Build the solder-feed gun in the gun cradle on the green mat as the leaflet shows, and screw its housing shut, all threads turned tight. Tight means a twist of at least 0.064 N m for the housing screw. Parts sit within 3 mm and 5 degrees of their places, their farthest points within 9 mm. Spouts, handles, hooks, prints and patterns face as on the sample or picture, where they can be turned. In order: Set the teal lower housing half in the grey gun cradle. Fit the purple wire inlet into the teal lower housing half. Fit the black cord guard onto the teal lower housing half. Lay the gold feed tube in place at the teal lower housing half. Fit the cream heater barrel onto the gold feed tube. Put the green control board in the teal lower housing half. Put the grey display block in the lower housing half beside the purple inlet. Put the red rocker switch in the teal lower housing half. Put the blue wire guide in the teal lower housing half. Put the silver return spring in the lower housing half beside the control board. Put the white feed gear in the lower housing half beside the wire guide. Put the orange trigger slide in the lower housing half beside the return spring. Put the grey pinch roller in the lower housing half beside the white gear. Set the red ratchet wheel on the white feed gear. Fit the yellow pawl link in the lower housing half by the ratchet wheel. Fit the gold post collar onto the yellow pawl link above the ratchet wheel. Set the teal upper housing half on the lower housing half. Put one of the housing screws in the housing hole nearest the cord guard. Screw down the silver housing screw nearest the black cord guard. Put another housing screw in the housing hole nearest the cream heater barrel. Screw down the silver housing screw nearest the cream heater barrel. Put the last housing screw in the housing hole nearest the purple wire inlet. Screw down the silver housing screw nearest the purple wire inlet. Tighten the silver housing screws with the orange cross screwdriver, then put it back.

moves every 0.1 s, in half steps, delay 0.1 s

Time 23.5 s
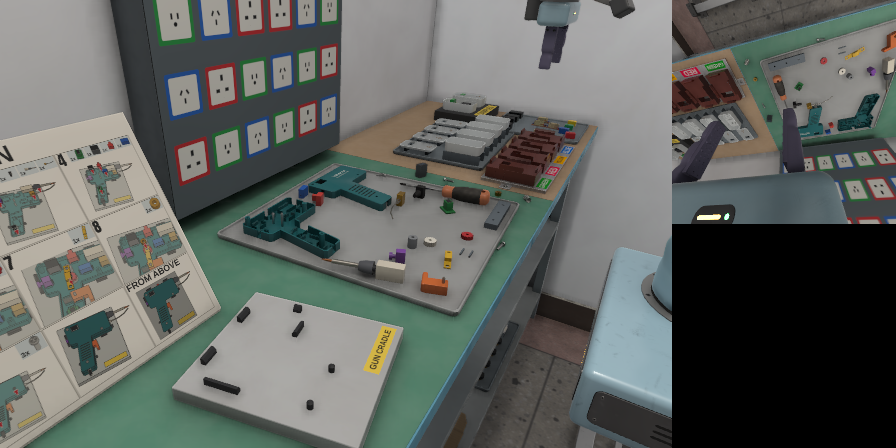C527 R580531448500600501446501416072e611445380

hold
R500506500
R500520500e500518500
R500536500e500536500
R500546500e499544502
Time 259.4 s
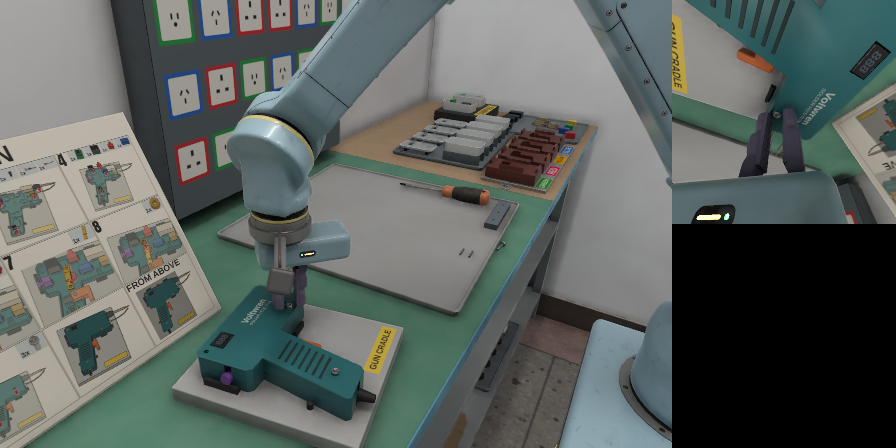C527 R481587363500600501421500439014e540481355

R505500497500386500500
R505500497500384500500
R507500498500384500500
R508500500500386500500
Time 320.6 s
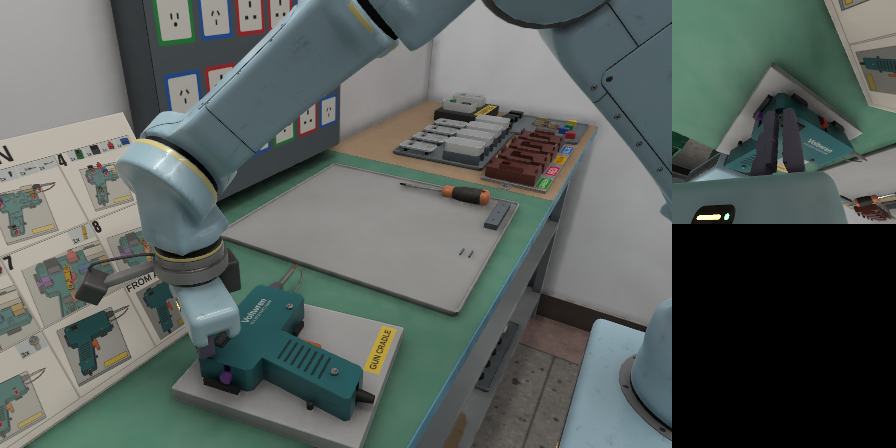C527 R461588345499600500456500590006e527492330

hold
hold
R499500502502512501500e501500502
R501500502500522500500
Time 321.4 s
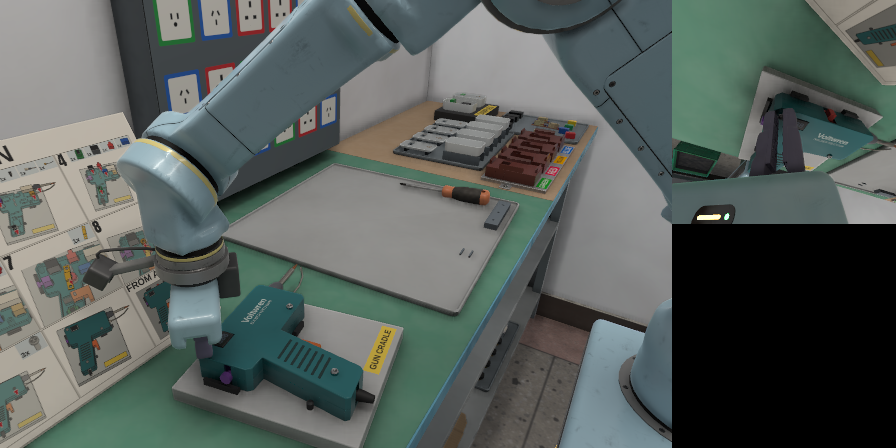C527 R461588345499600500476500597007e527492330

hold
R500500500500512500500
R500500500500522500500
R500500500500522500500
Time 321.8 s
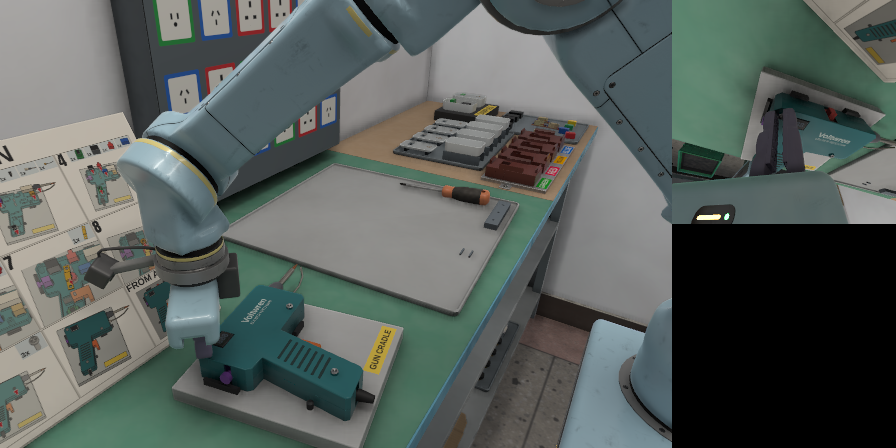C527 R461588345499600500482500598007e527492329

R500500500500518500500
hold
hold
R500500500500502500510
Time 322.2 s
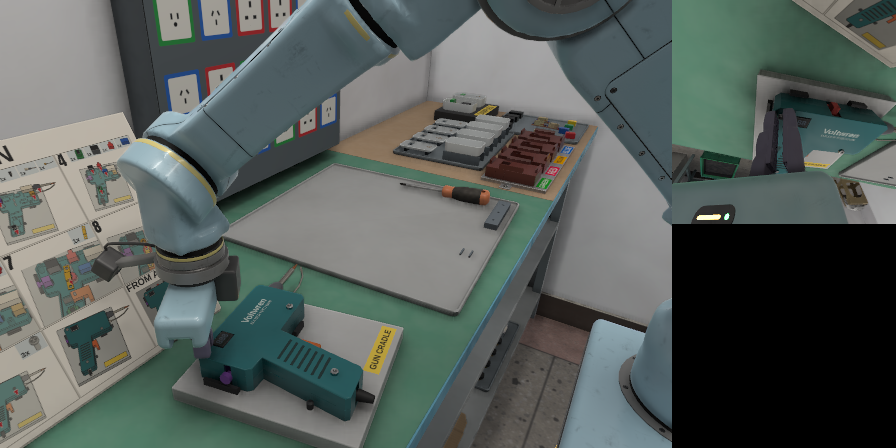C527 R461588345499600500492500600007e527493328

R500500500500500500508
hold
hold
hold
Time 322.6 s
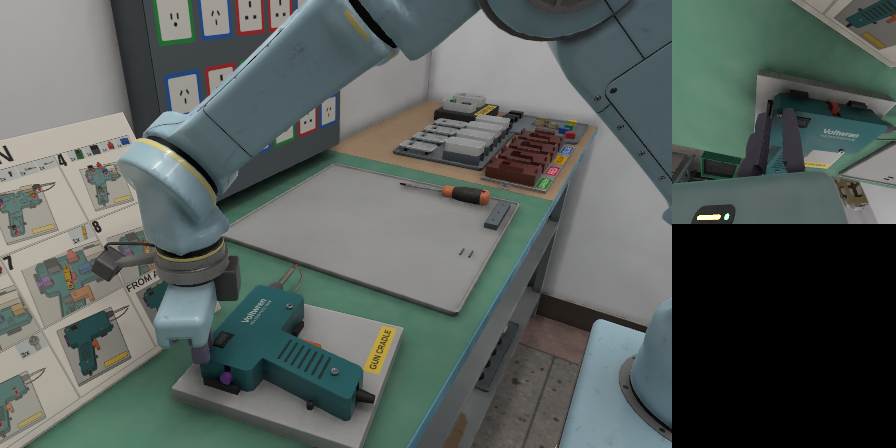C527 R461588345499600500492500600015e527493328

hold
R502496501
R501492502
R506480510
R515472521500496500528
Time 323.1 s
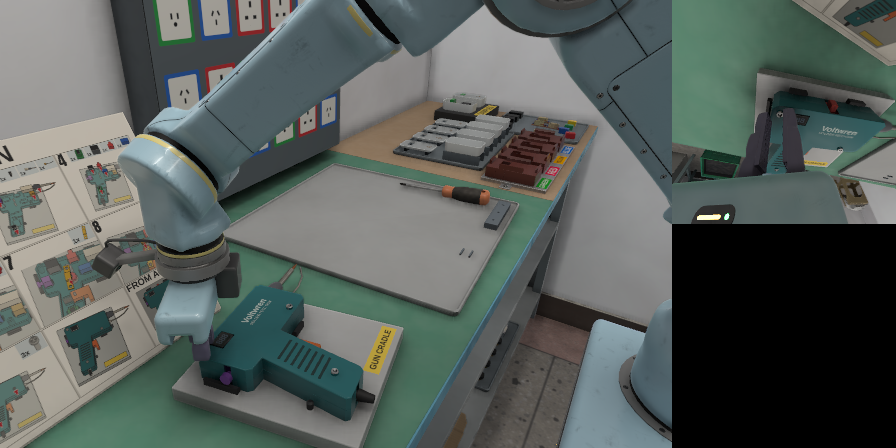C527 R462585346499600500492500600015e528491328

R543474549500486500500
R565484575500472500500
R581494594500454500500
R583498594500442500500
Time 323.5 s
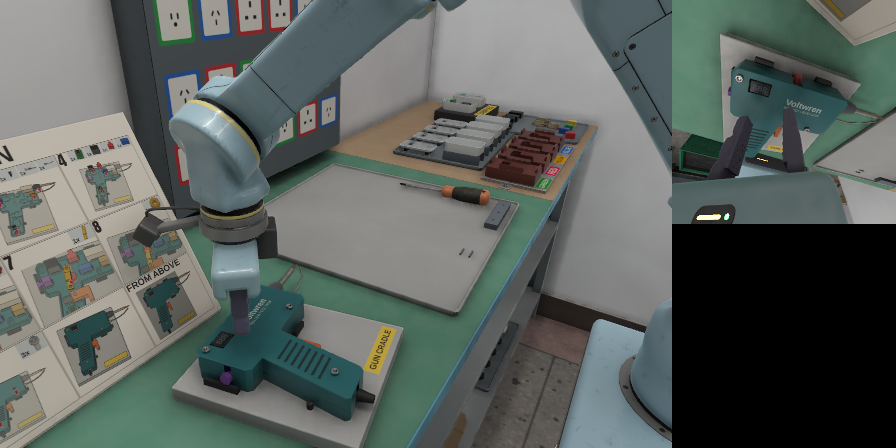C527 R474582360499600500472500596043e536483337

R585500599500434500500
R582500596500432500500
R583500594501432498500
R584500597501432498500
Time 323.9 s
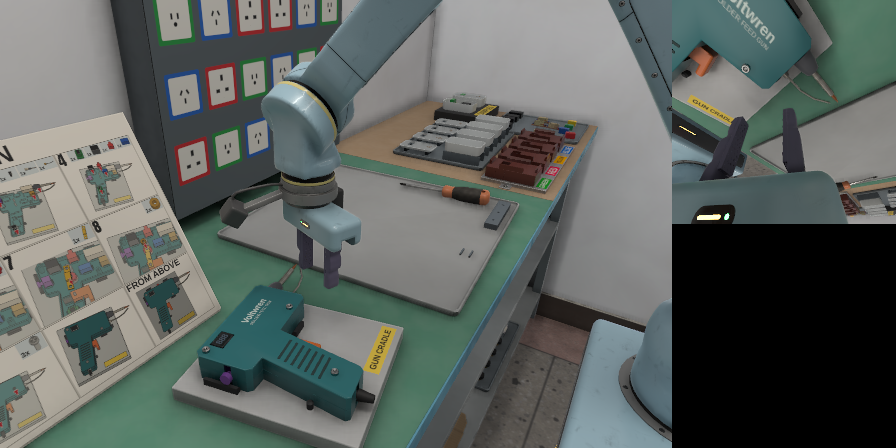C527 R494582384499600500425499566043e545476353

R584500597501432498500
R584500597500432500500
R583500594500430500500
R584500599502430501500
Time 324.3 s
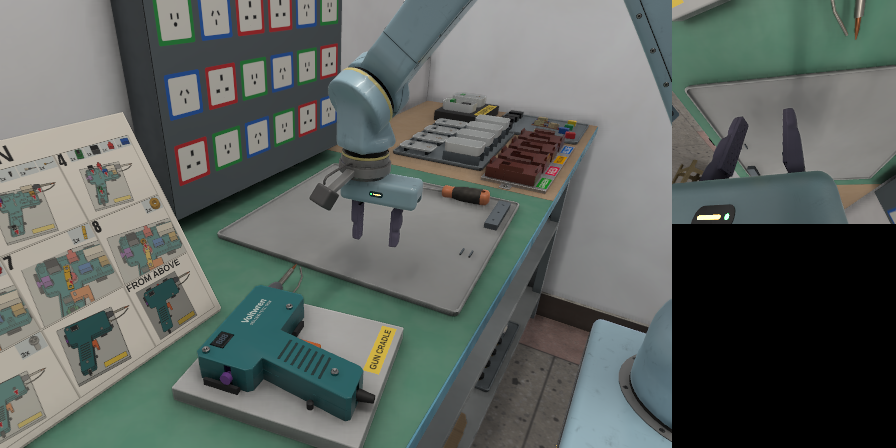C527 R512582405499600500402499520043e555473368

R584500597502432499500
R584498597501432498500
R582500596500430500500
R585500599500430500500
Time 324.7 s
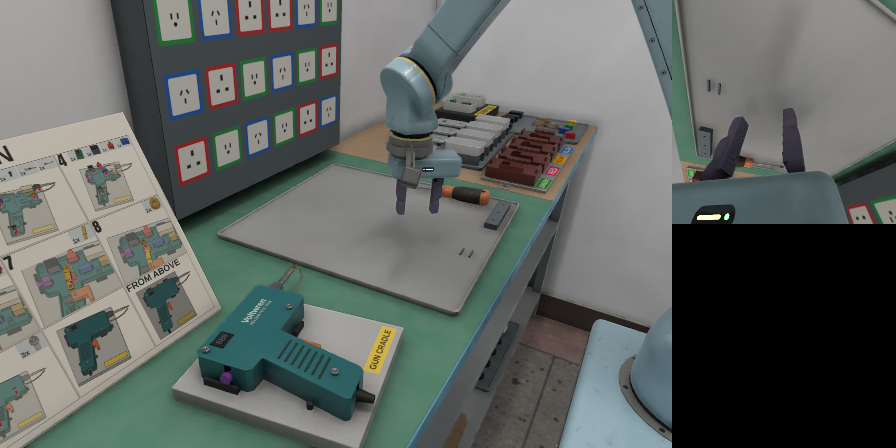C527 R530582427499600500405499469043e566473381

R584500597501432498500
R582500596502430499500
R586500597500432500500
R585502595500438500500
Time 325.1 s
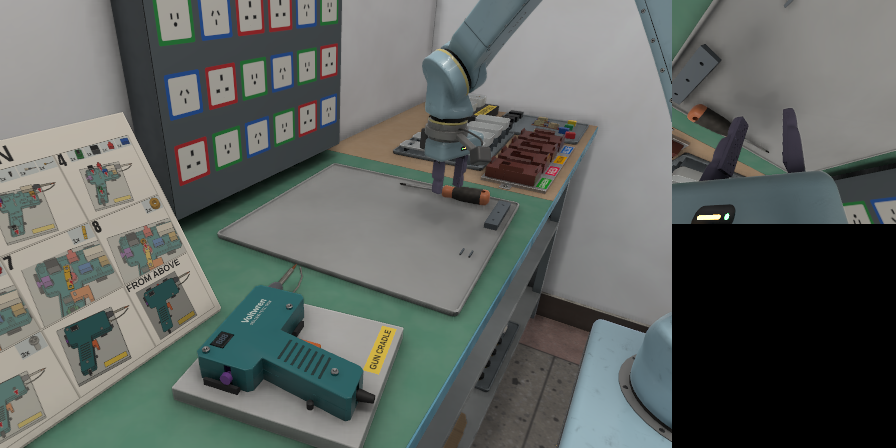C527 R546582445500600501428500431043e577476394

R579514591500452500500
R571524583502466501500
R549532556502482501500
R529534532
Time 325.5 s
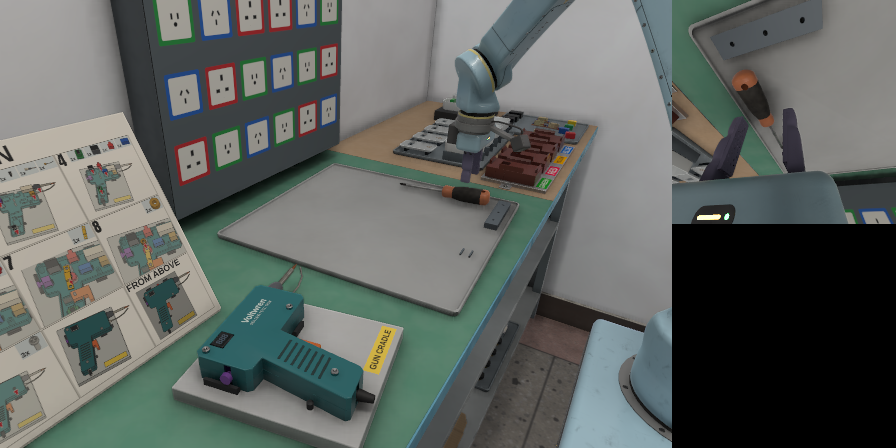C527 R561587463500600501449501414043e586483406

R509522513
hold
R498500499
hold
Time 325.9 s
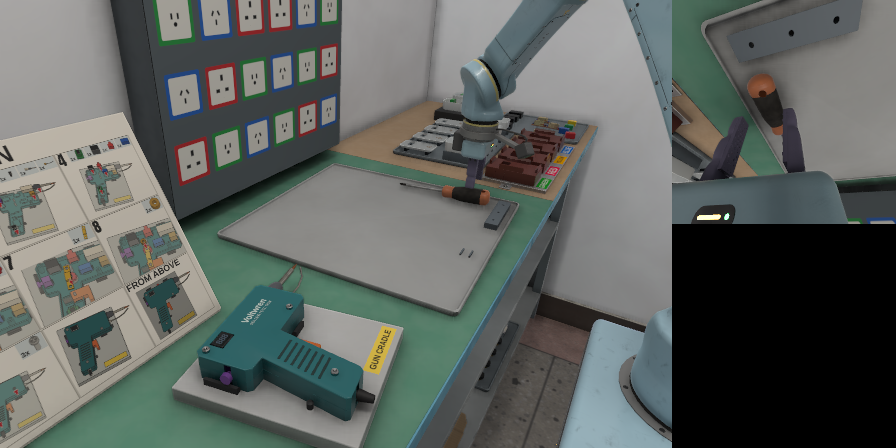C527 R562590464500600501449501414043e586484408

hold
hold
R502506501500498500500
R503514503498496499500
R501528502
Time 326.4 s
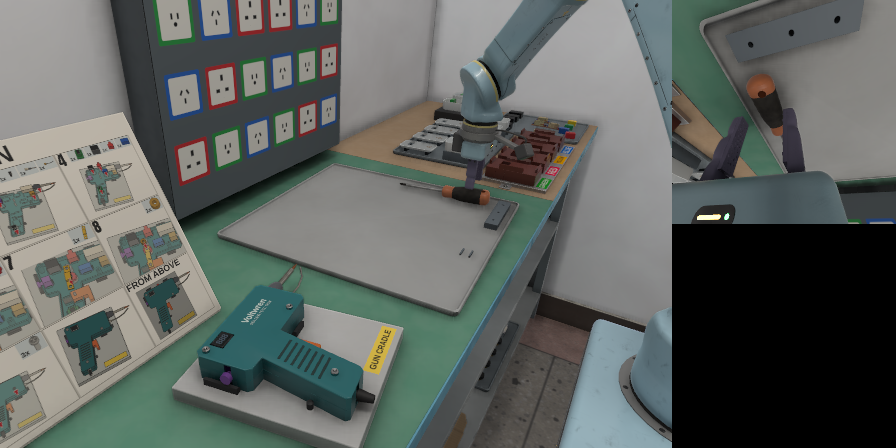C527 R562591465500600501450500413043e586485409

R501534502
R501530502
R503518505
R501510502
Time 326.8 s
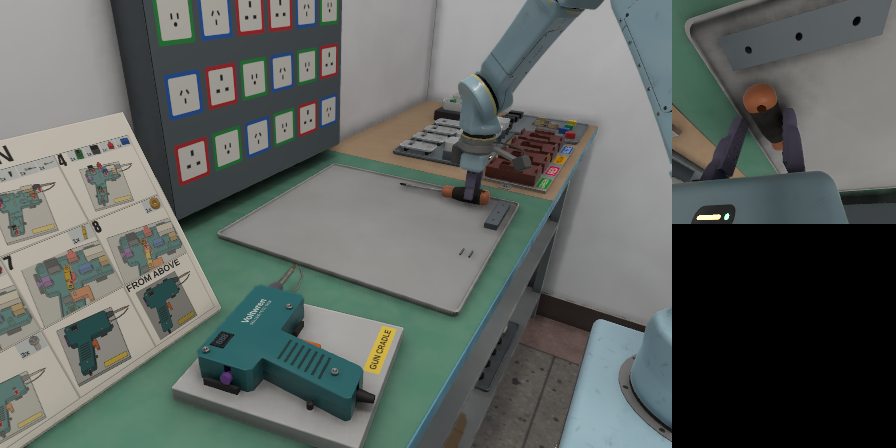C527 R562597465500600500450500413043e585488412

hold
hold
R500498500501500498460
R500500500501500498460
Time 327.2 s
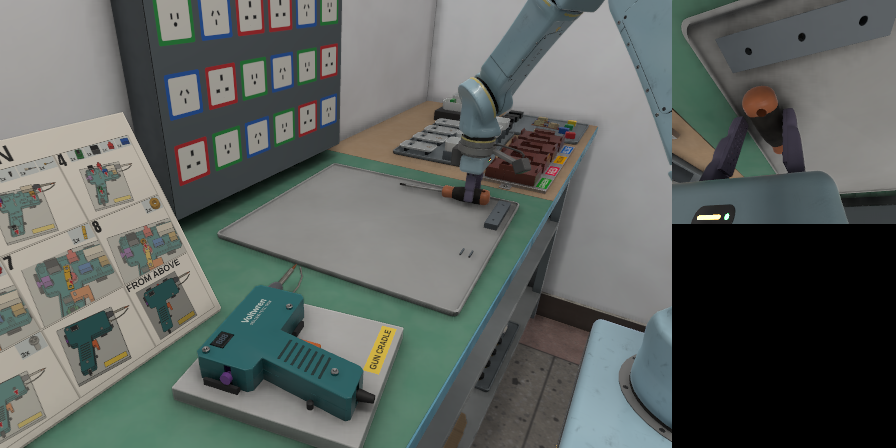C527 R563597465501600500450501413038e585489413

R500500500500498500460
R502500501500500500467
R500500500500500500500
hold
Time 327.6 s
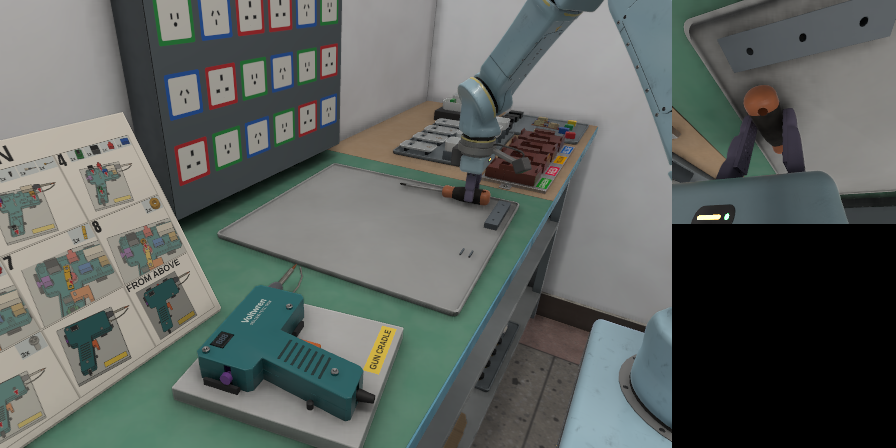C527 R563597465501600500451501413030e585489413

hold
hold
R500480500
R499454502
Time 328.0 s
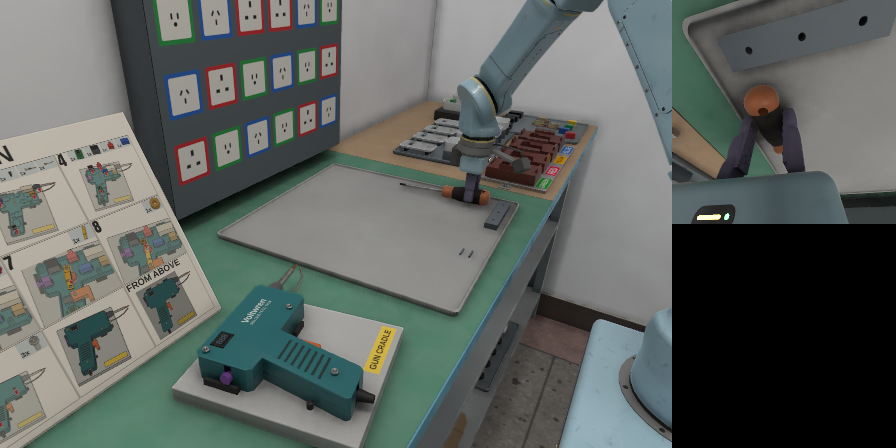C527 R562595466501600500451501413030e585488412

R500420500500498500500
R499396498499490498500
R489388479495466488500
R474396456493442480500
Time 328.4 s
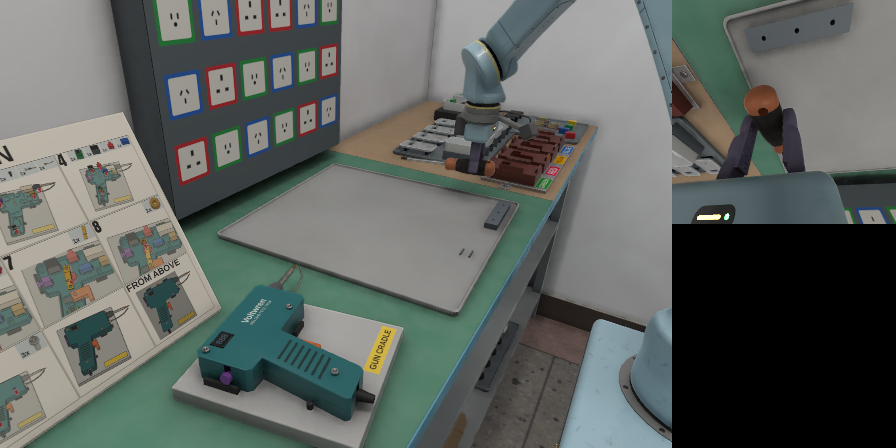C527 R562576464504600499461501408030e587479402

R455434426492426475500e482464443
R443470404495418472500e472470443
R434494396500416469500e462474440
R433498395506418470500
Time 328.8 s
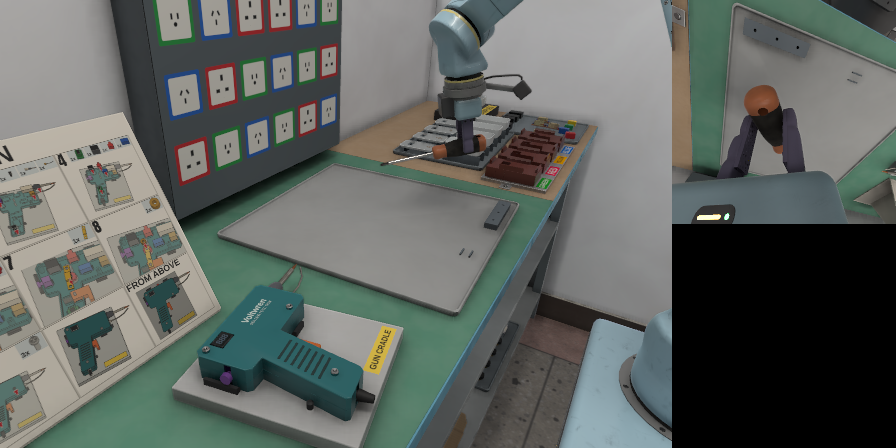C527 R551567445524597506518501402030e581472389

R433498400511418474500
R430498399513416474500
R429498401516418477500
R429500402520420480500
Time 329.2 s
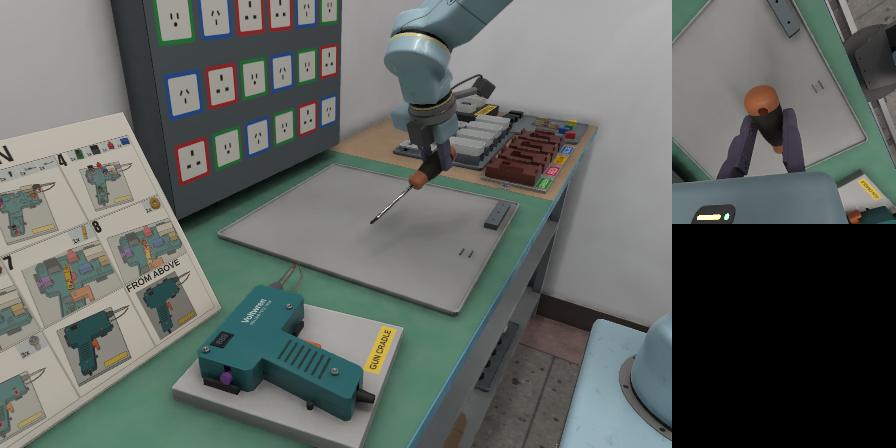C527 R536566423531589534572501431030e574468375

R430504403520432487500
R435512410517448492500
R452520431509470496500
R472526457502488499500
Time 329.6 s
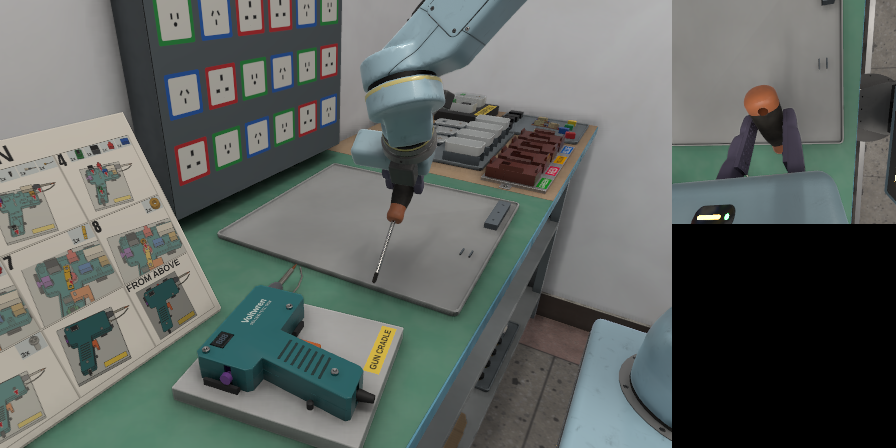C527 R522568404519581555594501465030e567468366

R488518484
hold
R500500500
hold
R501502498
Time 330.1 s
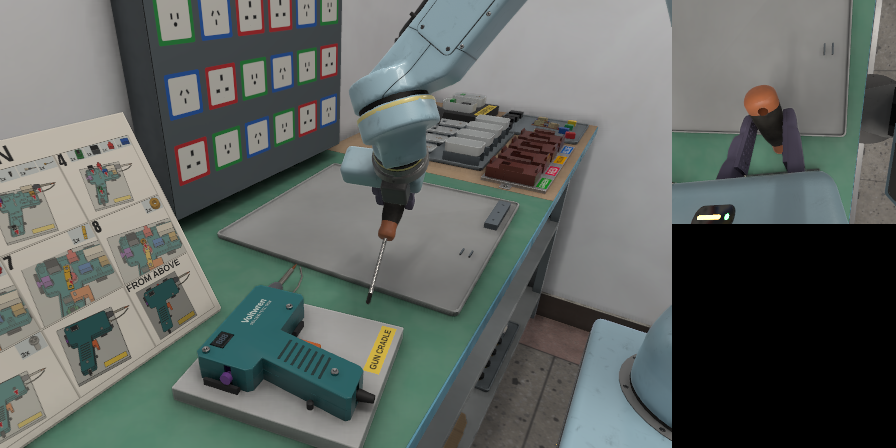C527 R521571402519582555594501466030e565469367

R498512491
R494524484
R493524486
R495516488
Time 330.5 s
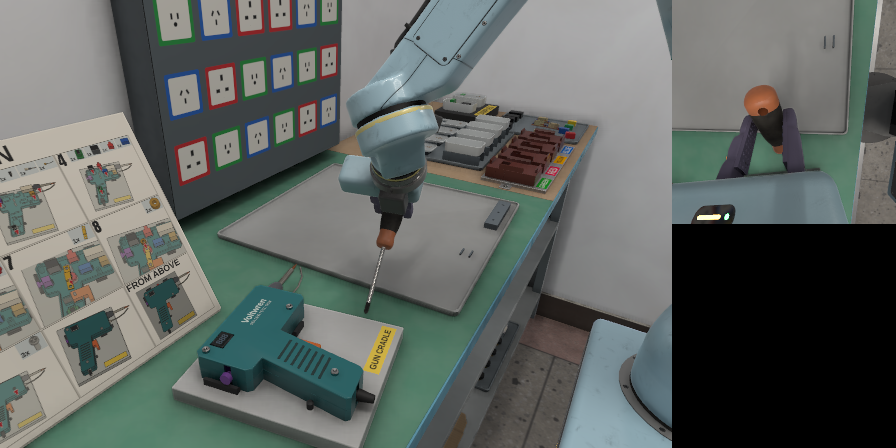C527 R520575399519582555594501466030e562470367

R493498486495500503500
R491484479488500505500
R489472470481500508500
R487468463475500510500
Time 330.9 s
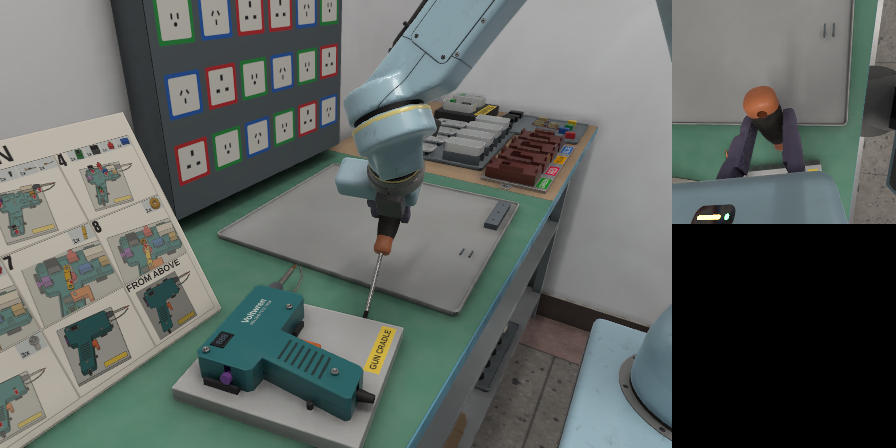C527 R518572395517586549594502465030e565469366

R484466459473500509500
R483468456470500511500
R480472451468500512500
R480476451470500513500
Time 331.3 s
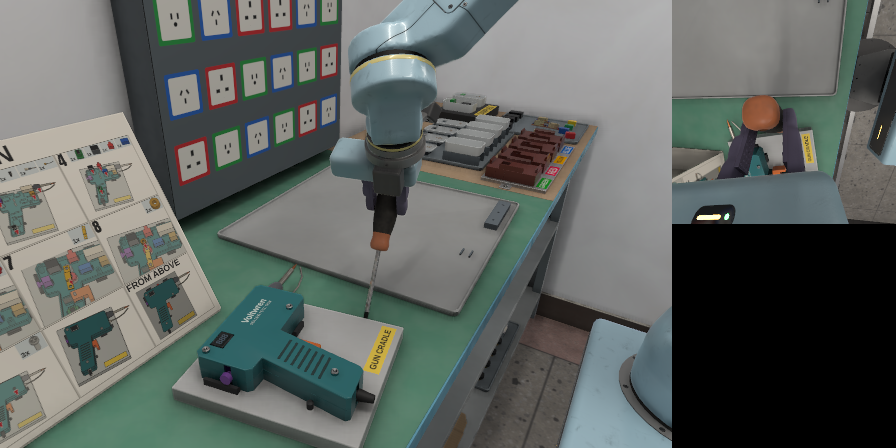C527 R515565386511594532594501465029e572465363

R480480449470500511500
R480484451472500511500
R483490454472500511500
R485494457475500510500
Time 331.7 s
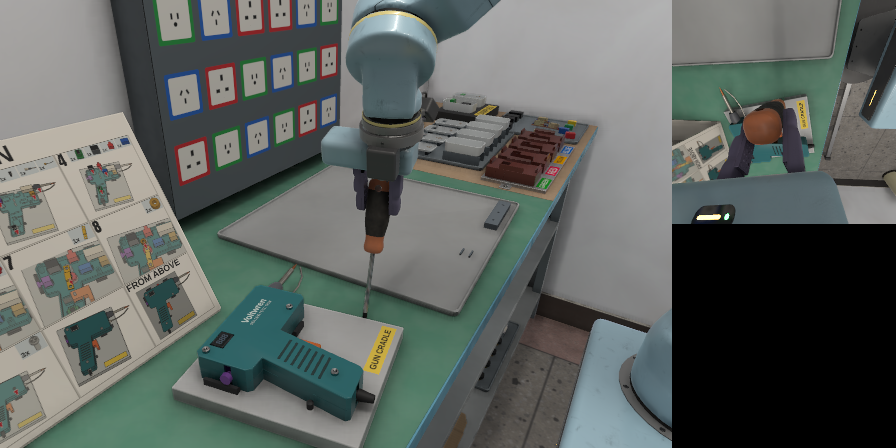C527 R512562376505599514594501466029e576464362

R484496460477500508500
R483498462479500509500e505502512
R488500468486500507500
R492500475
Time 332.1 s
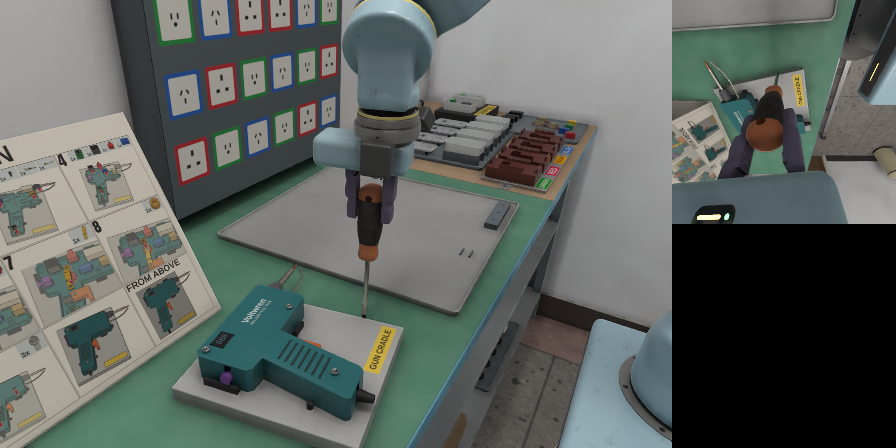C527 R509561368500600502594501465029e576464363

R495498486
R499494502
hold
hold
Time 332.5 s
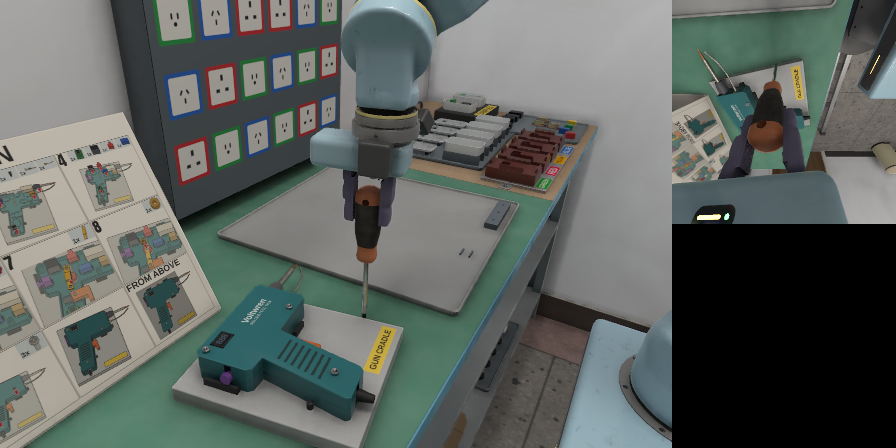C527 R508560368499600500594501466029e577464363

R502500501
hold
hold
hold
R500480500
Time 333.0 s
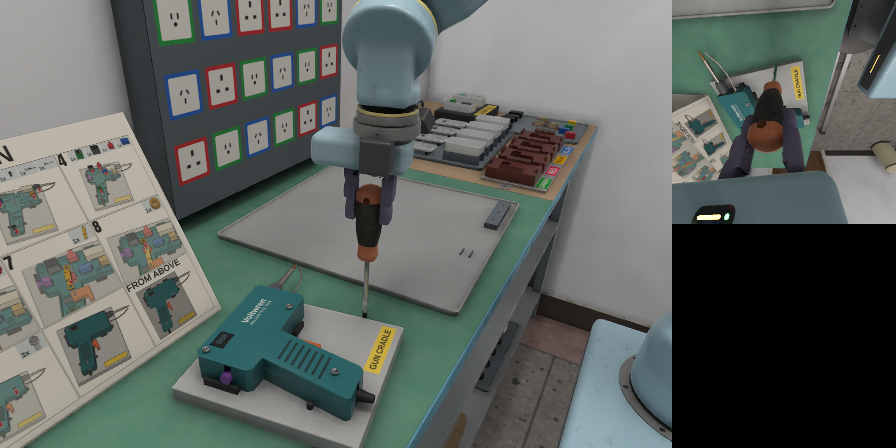C527 R509560368499600501594501466029e577464363

R499458498
R492432477500506500500
R484422452501512498500
R474442419502516499500
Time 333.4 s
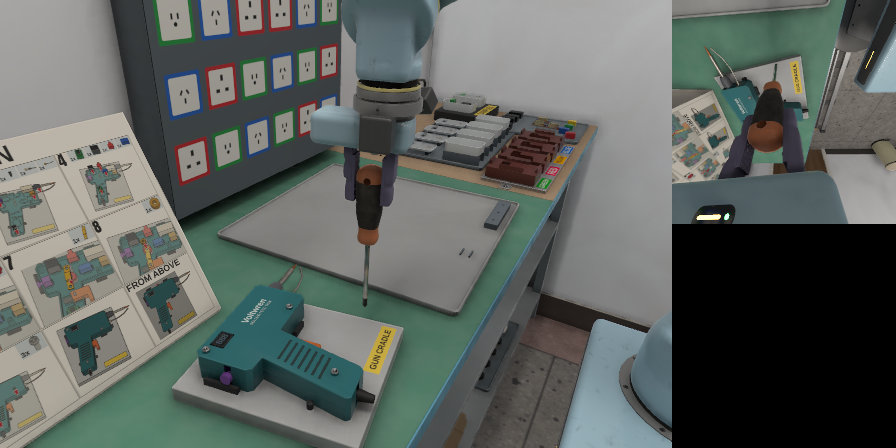C527 R508550364499600501593501463029e581462357

R466474394500518500500
R461500382500518500500
R466514394500516500500
R475524421500510500500
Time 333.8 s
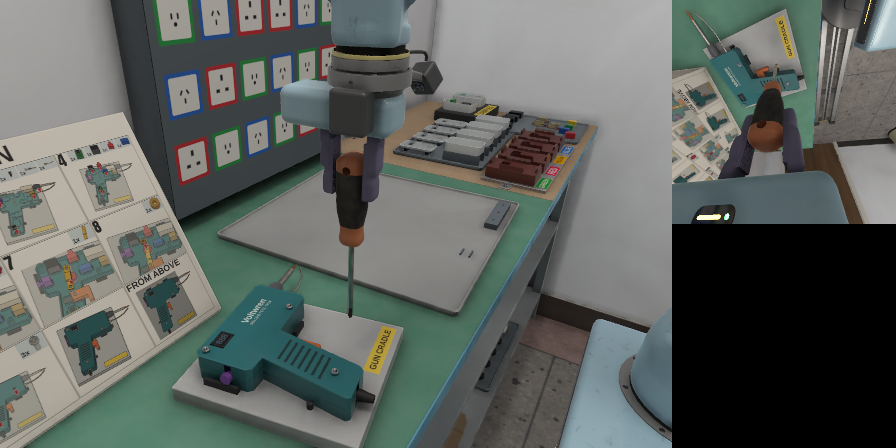C527 R500546339500600501586501450029e574464355

R487526455500504500500
R494516482
R497506495
hold
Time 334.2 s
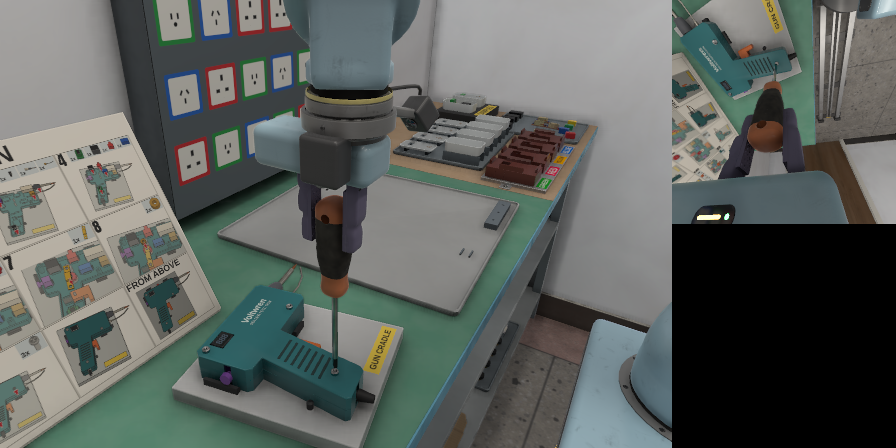C527 R498549333500600501586501448029e569465355

hold
R502502501
R502506501498500501500
R500508500
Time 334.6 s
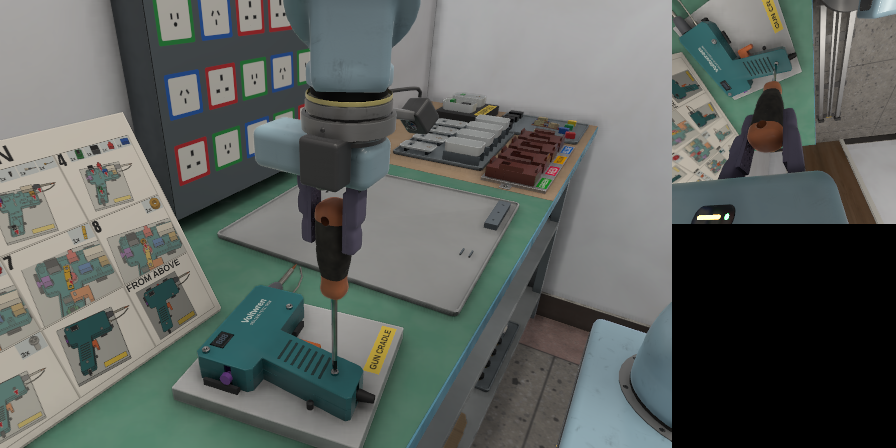C527 R498550333500600501586501448029e569465355

R499506502500500500500
R500506500
hold
hold
R498506499500516500500
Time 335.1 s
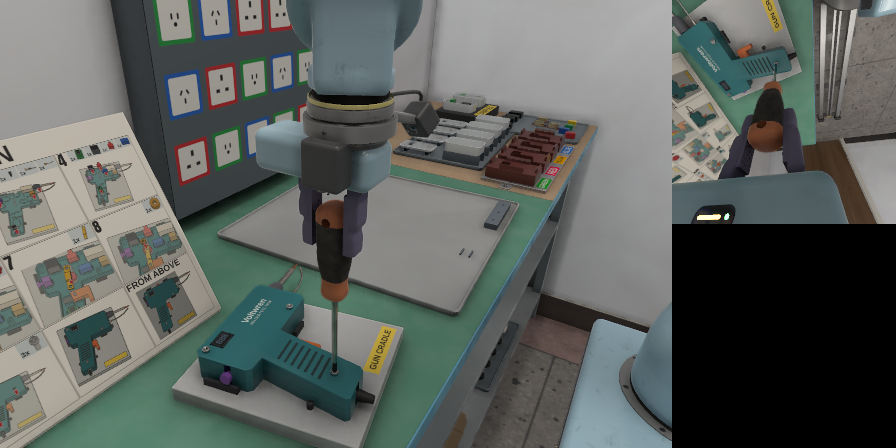C527 R498550333499600501585501448029e569465355

R494506498500532500500
R494506498500538500500
R494506500500540500500
R494506500500540500500
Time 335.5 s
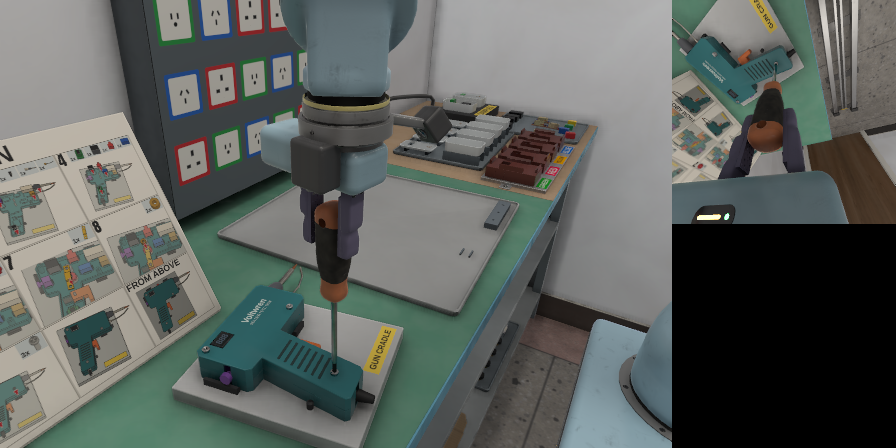C527 R497550333499600501566501425029e569465354

R494504500500540500500
R494504500500540500500
R494504500500538500500
R502500501500486500500
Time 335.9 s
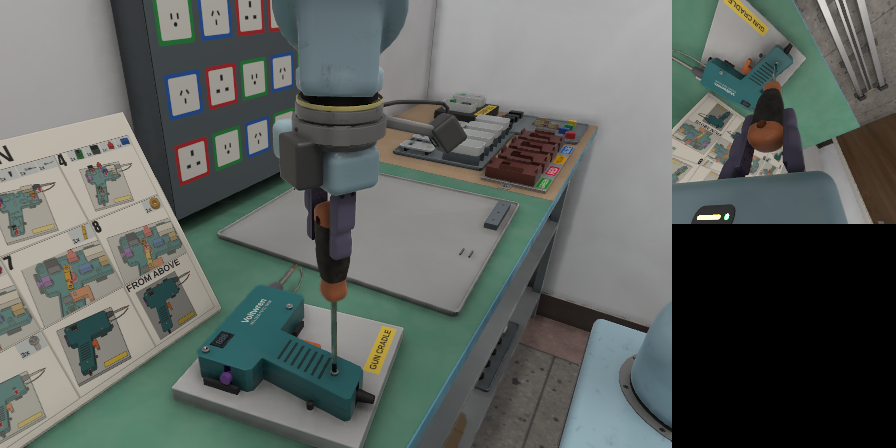C527 R496550333500600501547501412029e568465353

hold
hold
hold
hold
R500506500500514500500
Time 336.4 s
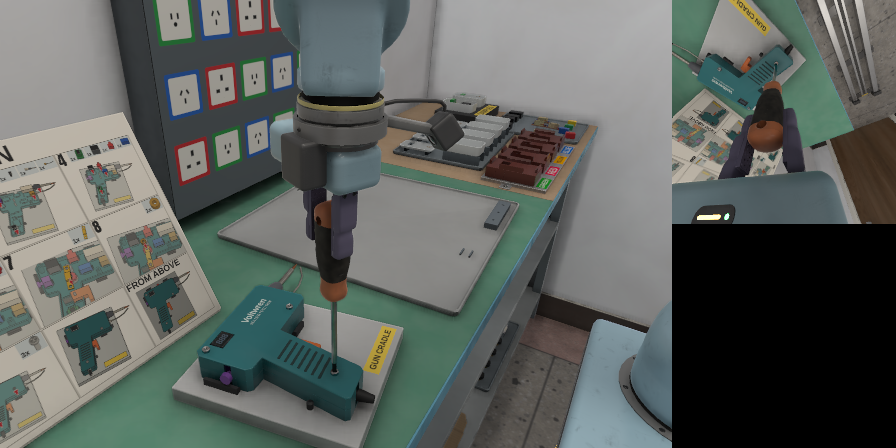C527 R497550333500600500557501418029e568465353

R499510498500528500500
R498510499501528498500
R498510499499520498500
R500510500499512498500
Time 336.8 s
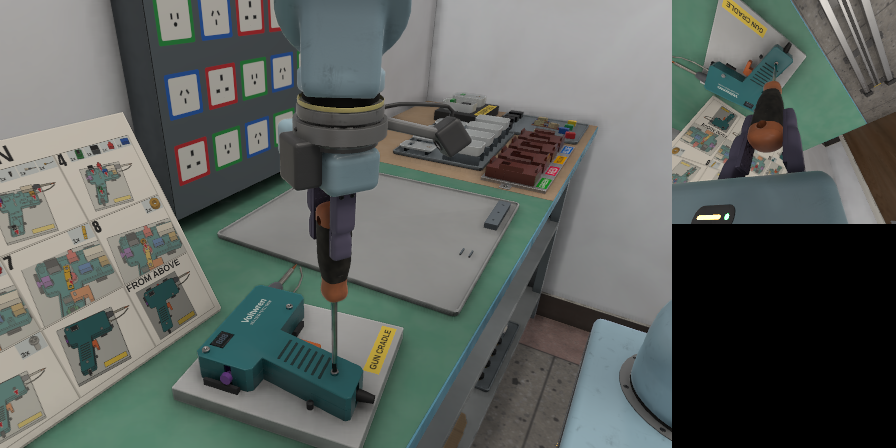C527 R496550332499600501543501410029e568465353

hold
hold
hold
R502510501497494497500
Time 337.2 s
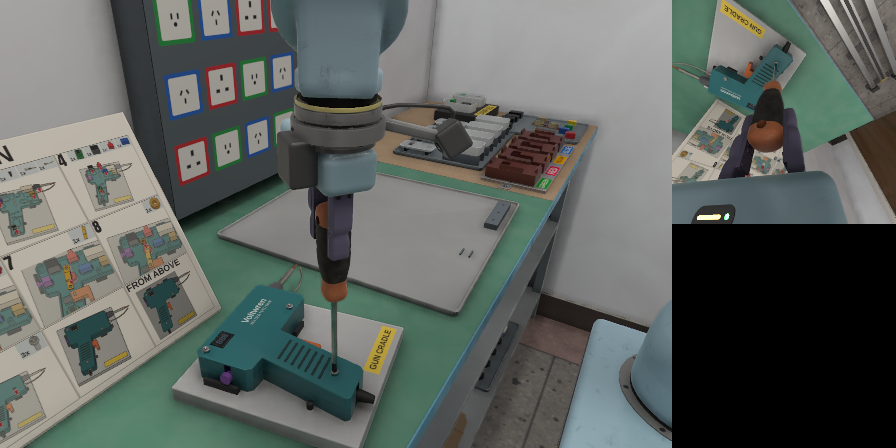C527 R496550332499600501541502409029e568465352

R504508501497488497500
R504506501498490499500
R502504499
R500500500
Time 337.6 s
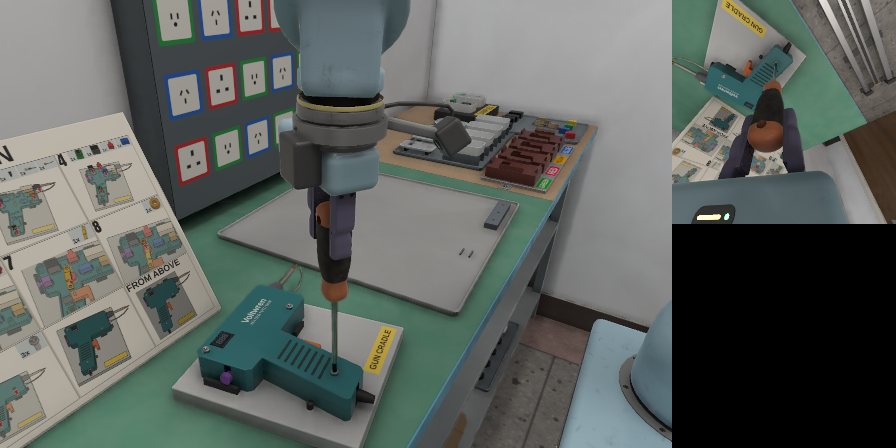C527 R497550333499600501546501411029e568465353

R500494500499500498500
R498484499
R489476501500496500500
R460474510500484500500
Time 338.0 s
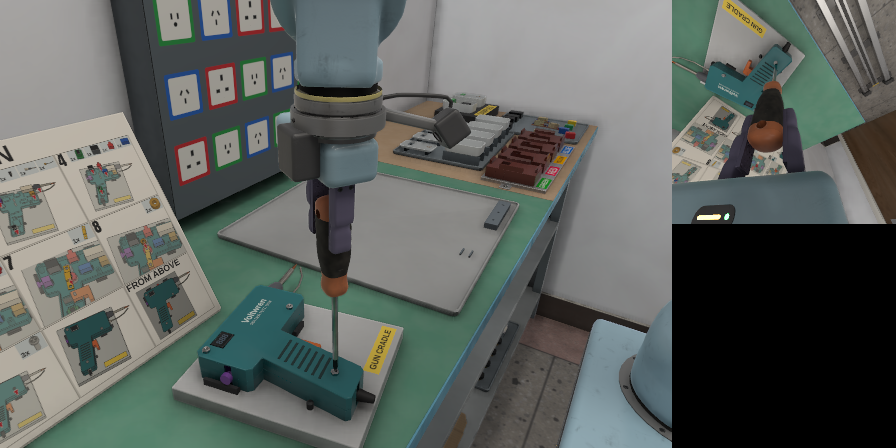C527 R496547333500600500547500412029e568465353

R431480519500470500500
R407492523500458500500
R400500525500452500500
R405510522500452500500
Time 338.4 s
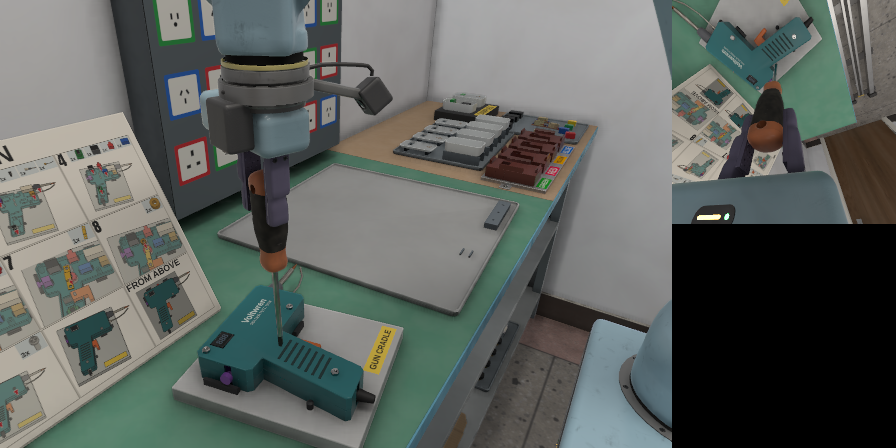C527 R478544337500600500570500429029e553472359

R416520521500458500500
R443524514499476502500
R469522508499492502500
R489510503499498502500
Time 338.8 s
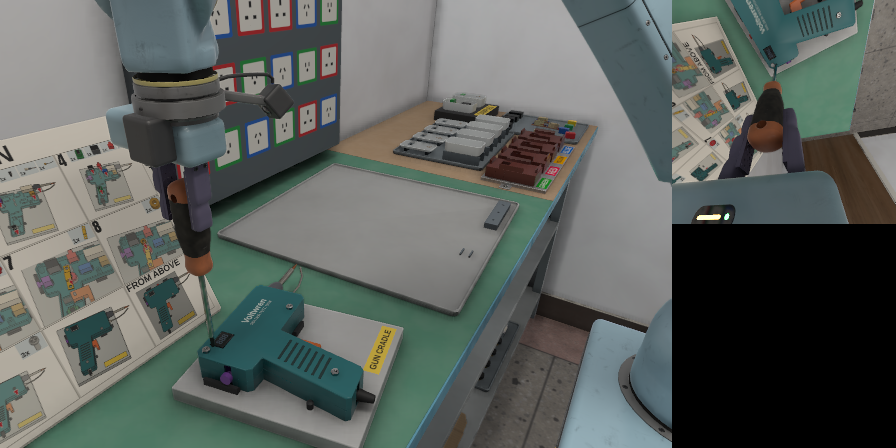C527 R465549340500600500583500444029e541481362

R496506501
hold
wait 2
R498500499
R498502499
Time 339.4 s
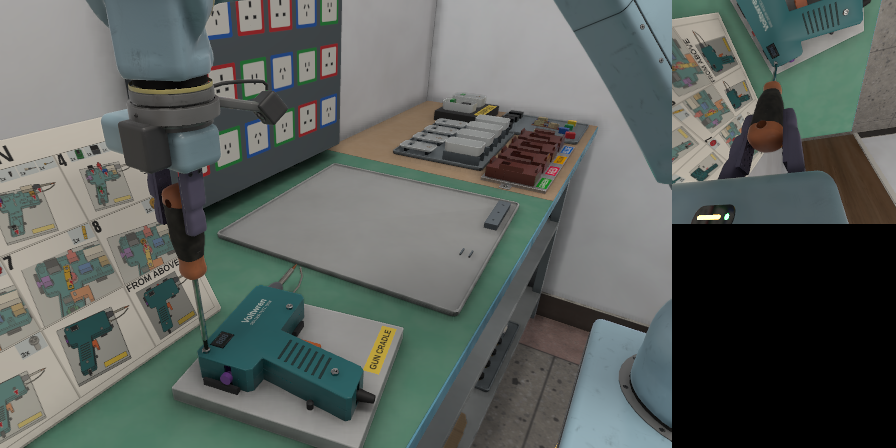C527 R464549340500600500583500444029e541481362

R498506499
hold
R501504498500500500500
hold
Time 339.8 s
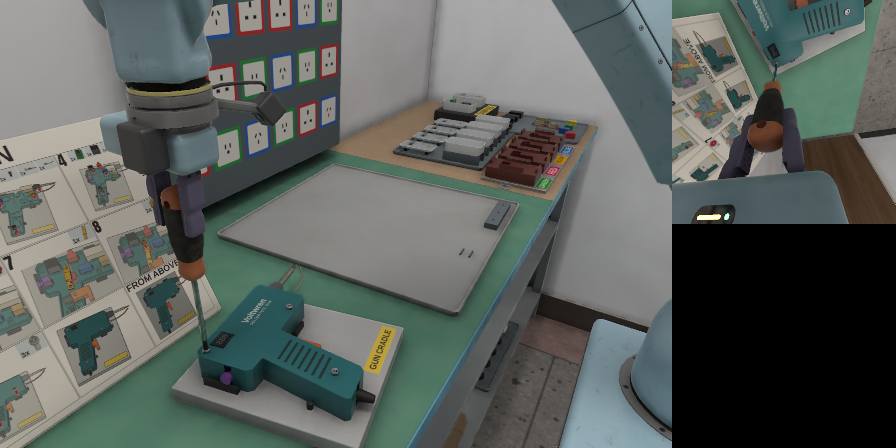C527 R464550340499600501583501444029e540481362

hold
R498504499500516500500
R494506498500532500500
R494506498500540500500
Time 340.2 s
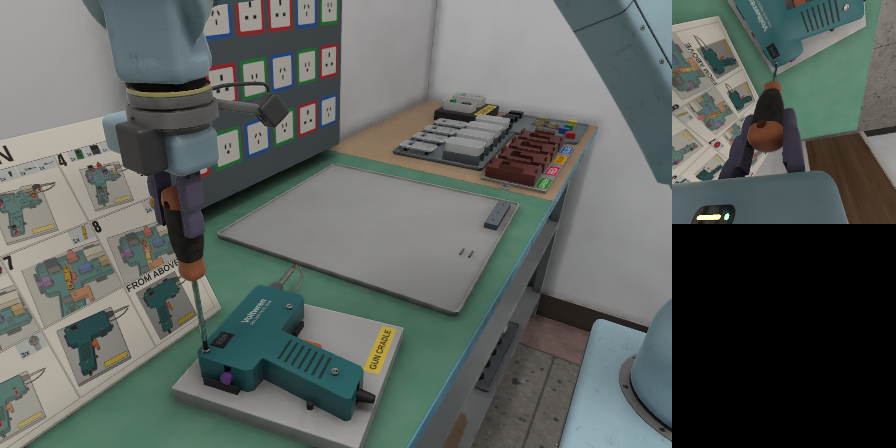C527 R463550340499600501576501435029e540481361

R494506500498540499500
R494506500498540499500
R494506500501540498500
R494506498501540498500
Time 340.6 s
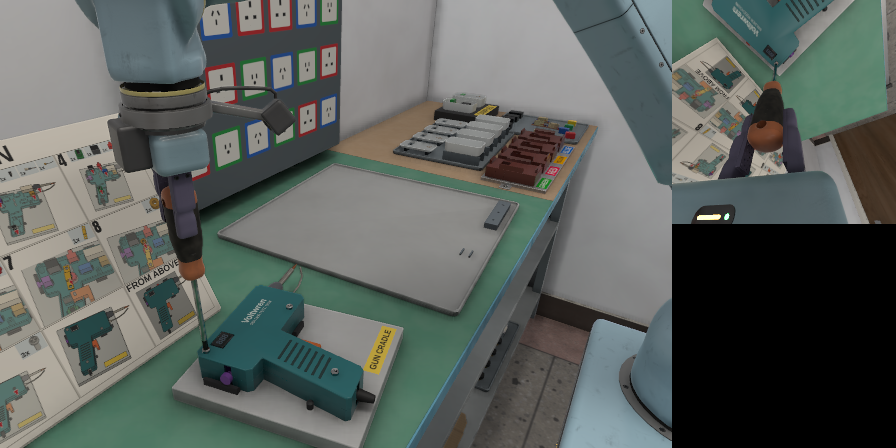C527 R462550340500600501551501414029e539481359

R494506500500540500500
R494506500500538500500
R493506502500538500500e494504500
R495506503498540499500
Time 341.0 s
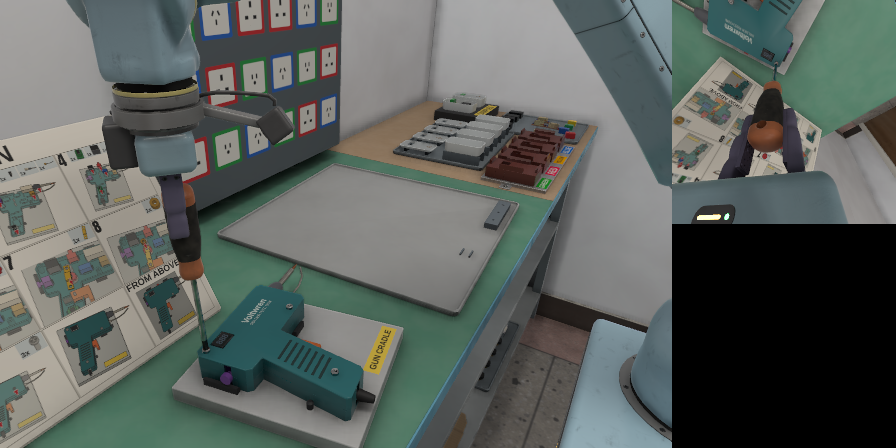C527 R461550340500600501525501403029e539482357

R495506503498542499500
R495506503500540500500
R495506503501540498500
R495506505500540500500
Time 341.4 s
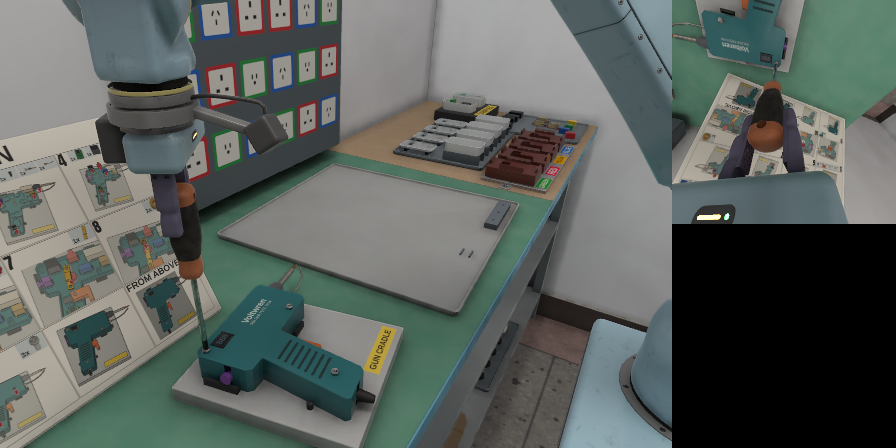C527 R460550340500600501499501400029e538482356

R495506505500540500500
R495506505500540500500
R495504505501538498500
R497504505500538500500
